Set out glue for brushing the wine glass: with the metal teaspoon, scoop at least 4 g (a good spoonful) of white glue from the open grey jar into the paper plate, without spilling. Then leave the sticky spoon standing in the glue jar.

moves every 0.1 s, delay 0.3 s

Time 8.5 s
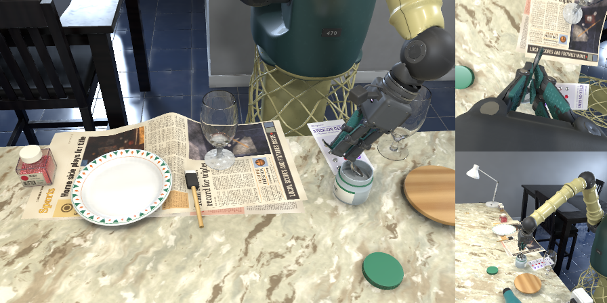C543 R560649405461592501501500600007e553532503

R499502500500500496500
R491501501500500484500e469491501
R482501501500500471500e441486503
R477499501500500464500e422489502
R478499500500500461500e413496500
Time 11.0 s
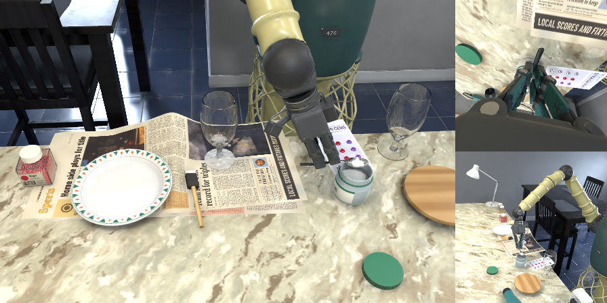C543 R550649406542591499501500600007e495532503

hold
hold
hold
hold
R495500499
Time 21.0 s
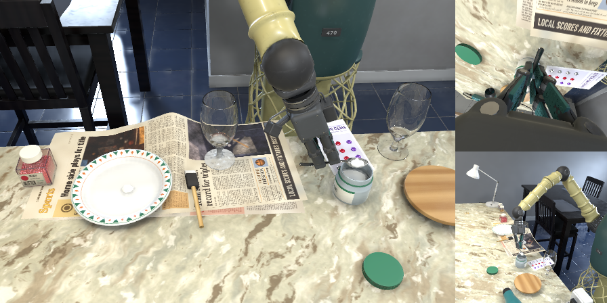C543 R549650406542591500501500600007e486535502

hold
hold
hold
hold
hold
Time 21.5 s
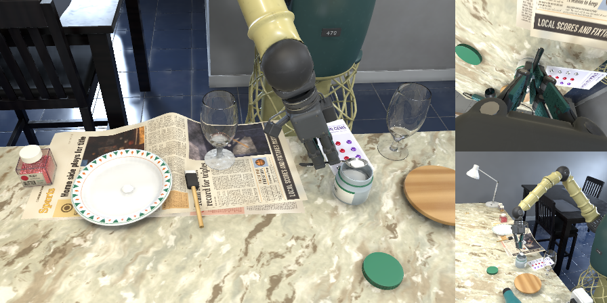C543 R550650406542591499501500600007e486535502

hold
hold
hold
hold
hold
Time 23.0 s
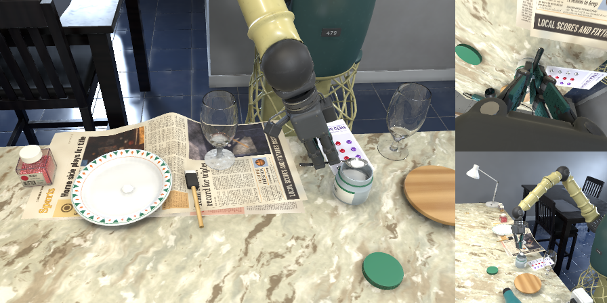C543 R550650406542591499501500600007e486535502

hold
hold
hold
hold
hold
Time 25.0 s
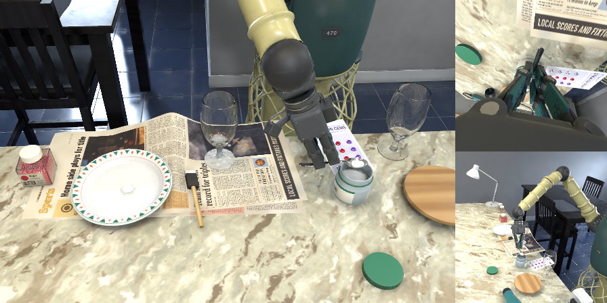C543 R550650406542591499501500600007e486535502

hold
hold
hold
hold
hold
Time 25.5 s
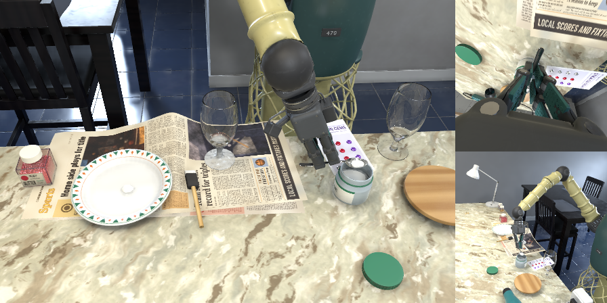C543 R550650406542591499501500600007e486535502

hold
R495500499
R488499497
R479496495
R470494492500501500500
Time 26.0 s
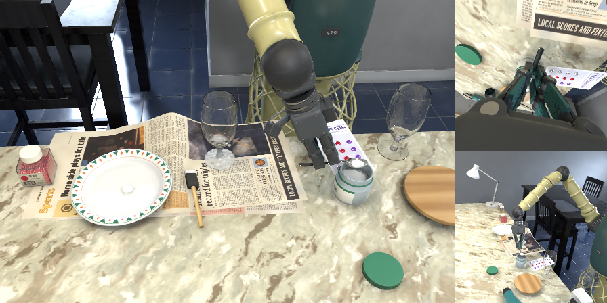C543 R549650406542591499501500600007e485535502

R459495490
R451497488
R444499486500501500500
R439500485e477512501
R438500486500501501500e478513502
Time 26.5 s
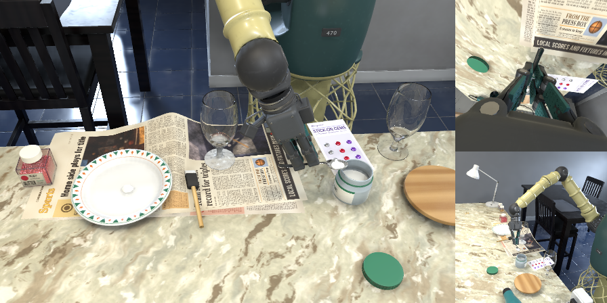C543 R530647401542591499502500600007e475539503

R438499489500501501500e476514502
R437499492500501501500
R436500495500501501500
R436501499500501501500
R437500504500501500500
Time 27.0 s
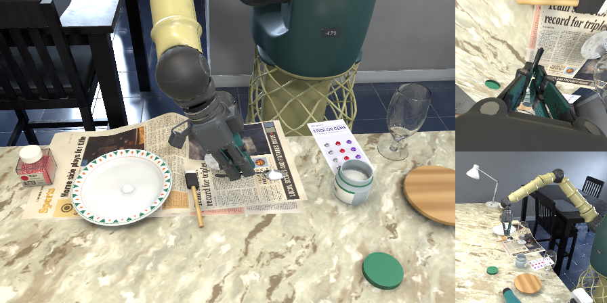C543 R500647394542591499503500600007e461547505

R437500509500501500500
R437502513
R439507516500501501500
R440513518
R444519518500501501500
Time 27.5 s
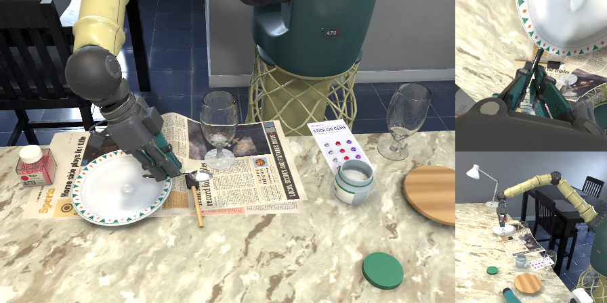C543 R461648396542591497505500600007e445554511

R450522517501501502500
R460518514501501507500
R471510510501501514500e511487500
R486498507502501522500
R499487504502500529500
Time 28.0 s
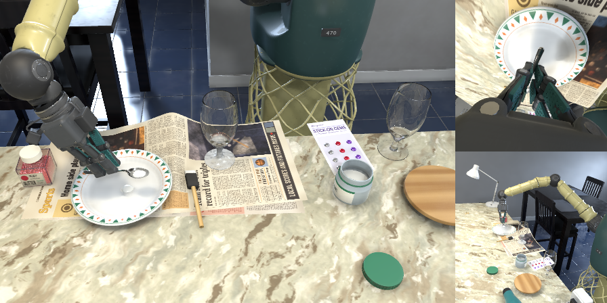C543 R433657404540591497507500600007e434562517

R513482502503500533500e552459489
R522483500503500534500e549469487
R525486498502500531500e551476482
R524489497502500528500e556482478
R518493497502500524500e554488477
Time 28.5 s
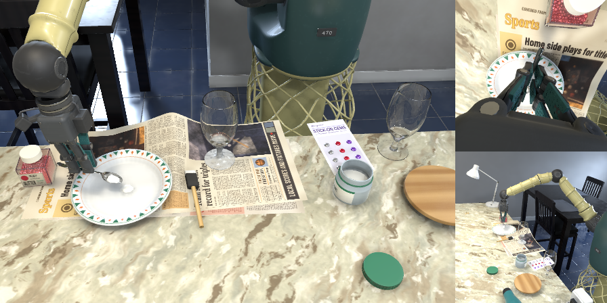C543 R426656407496600501508500600007e458542513

R511497498502500519500e548493479
R502502499501500512500e537496485
R500503500501500508500
R505498499
hold
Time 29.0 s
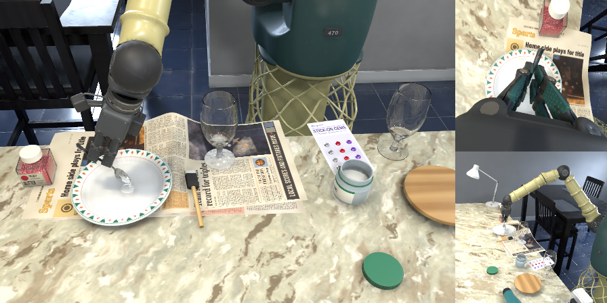C543 R436651407452587504508500600007e485534503

R502498501
hold
R500501500
hold
hold
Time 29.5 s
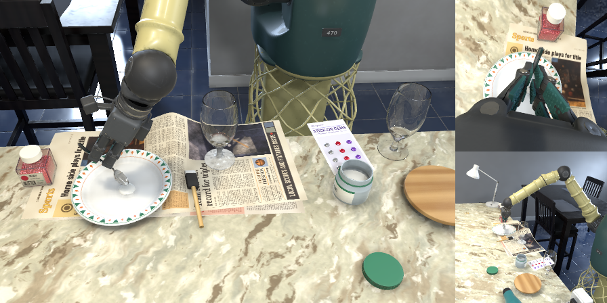C543 R437651406448586504508500600007e489534502

hold
hold
hold
hold
hold
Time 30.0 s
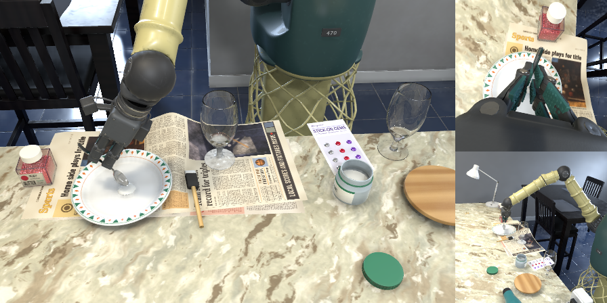C543 R437651406449586504508500600007e489534502

hold
R497500499499500489500
R496499498498500477500
R501495497498499472500
R512490492498499471500
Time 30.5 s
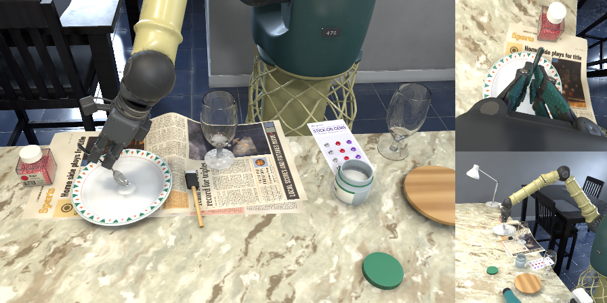C543 R437651406453588504508500600007e484535504

R530484486497499472500
R543480484497499473500
R552479484498499478500
R557484484499499485500
R560491484500499492500
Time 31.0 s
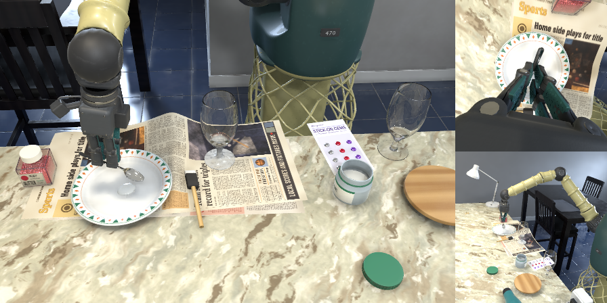C543 R447645400503600500506500600007e455544513

R563496486
R565498491500499499500
R565498496
R564499501499499499500
R564499505499499500500
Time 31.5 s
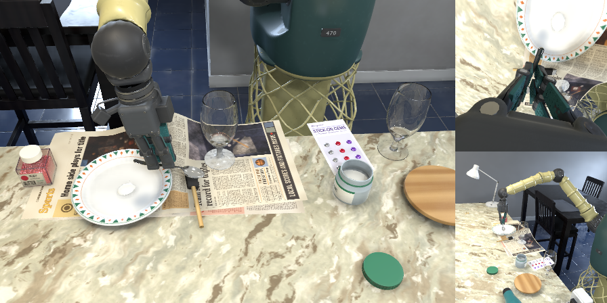C543 R480641393516599500505499600007e463543507

R566496510500499504500
R567492513501499509500e550478499
R571488516501499515500e546483498
R570487517501499519500e540490495
R565492515500499520500e554490493
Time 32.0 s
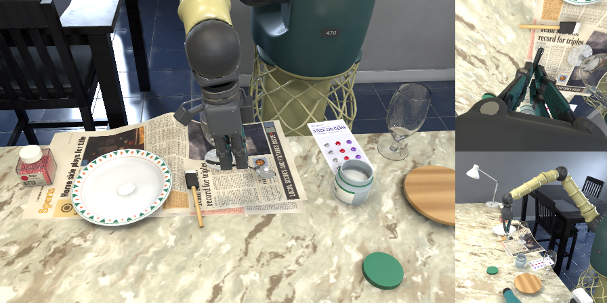C543 R511640396512599500503500600007e484534505

R559498513501499520500e572489494
R552500511501499521500e580492496
R542503508500500520500
R531515504500500514500
R522526501500500506500
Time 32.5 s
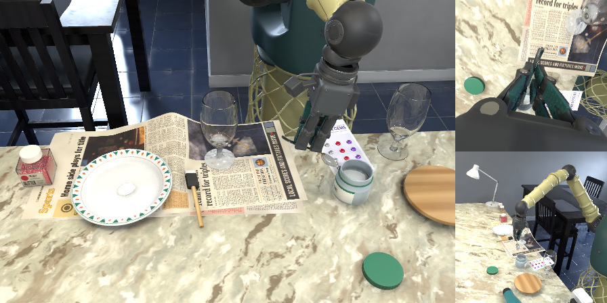C543 R548636405472596500501500600007e517528502

R515532499500500500500
R509530500500500497500
R505523501500500495500
R502516500500500495500
R501508500
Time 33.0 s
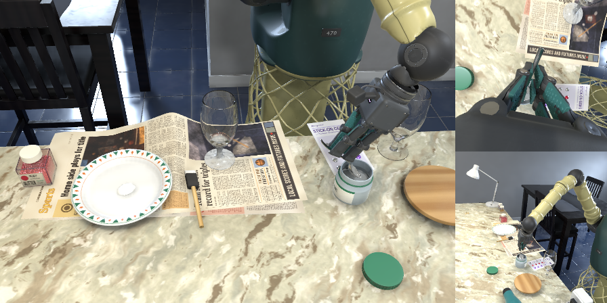C543 R560649406461592501501500600007e535533497

R499502500500500496500
R491501500500499484500e467493506
R482501501499499470500e441490510
R477499501499500463500e424494511
R478498500499500462500e417503509
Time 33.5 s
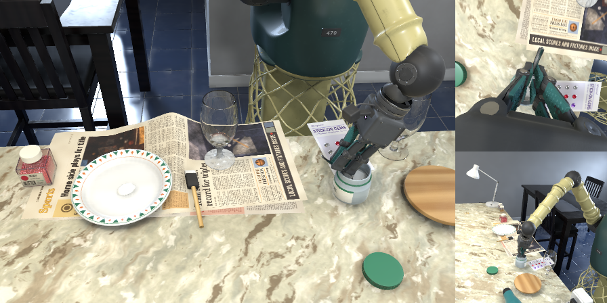C543 R560653406469595501501500600007e527533496

R484498500500500465500e416515506
R490497500500500469500e416526503
R494494500500500478500
R497490500500500492500
R501490501500500502500
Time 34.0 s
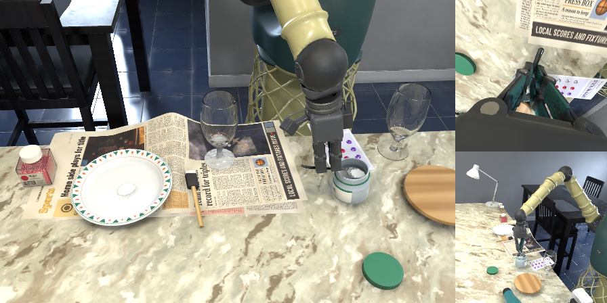C543 R551653406537593500501500600007e486537500

hold
hold
hold
R498500499
hold
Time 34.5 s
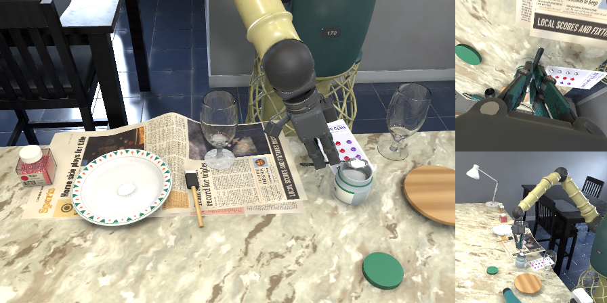C543 R550650406541591500501500600007e481538501

hold
hold
hold
hold
hold
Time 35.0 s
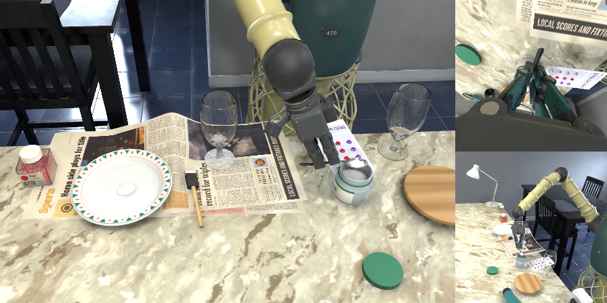C543 R550650406542591500501500600007e481538501

hold
hold
hold
hold
hold
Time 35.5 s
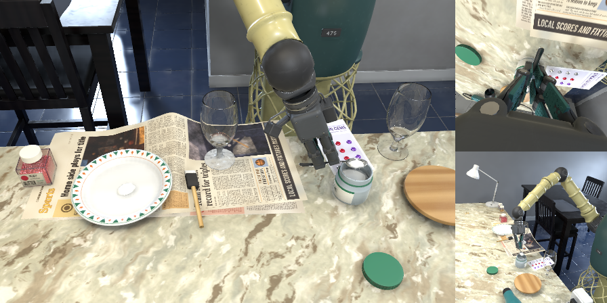C543 R549650406542591500501500600007e481538501

hold
hold
hold
hold
hold
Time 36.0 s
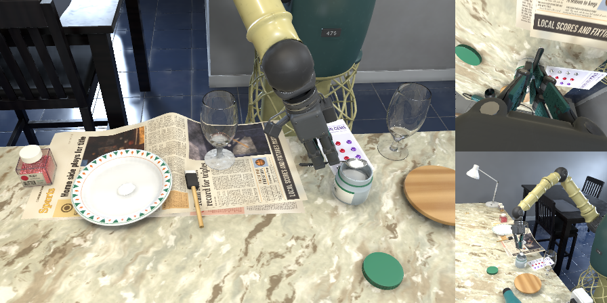C543 R550650406542591500501500600007e481538501

hold
hold
hold
hold
hold
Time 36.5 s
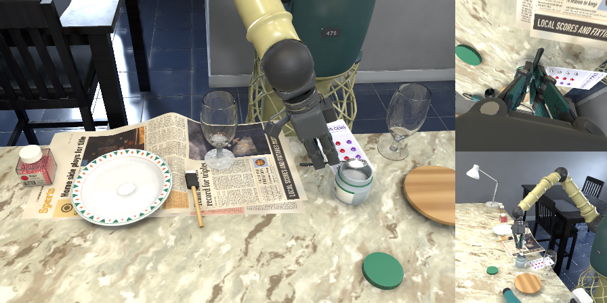C543 R550650406542591500501500600007e481538501

hold
hold
hold
hold
hold
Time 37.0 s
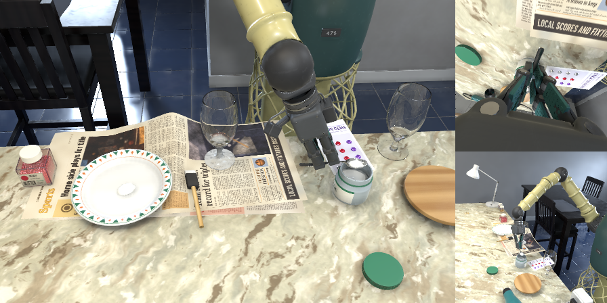C543 R550650406542591500501500600007e481538501

hold
hold
hold
hold
hold
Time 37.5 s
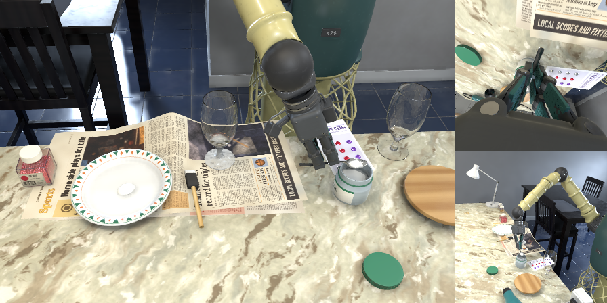C543 R550650406542591500501500600007e481538501

hold
hold
hold
hold
hold
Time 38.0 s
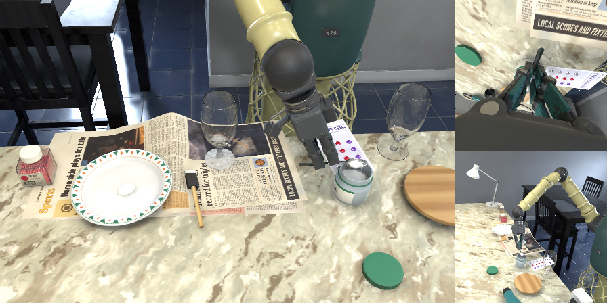C543 R550650406542591500501500600007e481538501

hold
hold
hold
hold
hold
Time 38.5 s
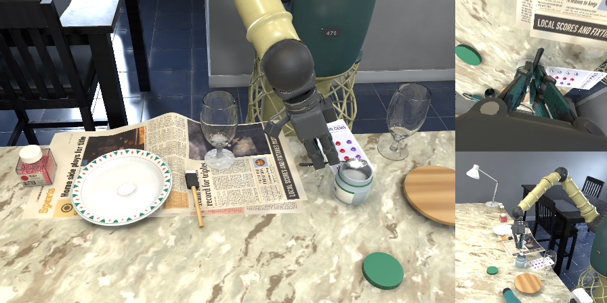C543 R550650406542591500501500600007e481538501

hold
hold
hold
hold
hold
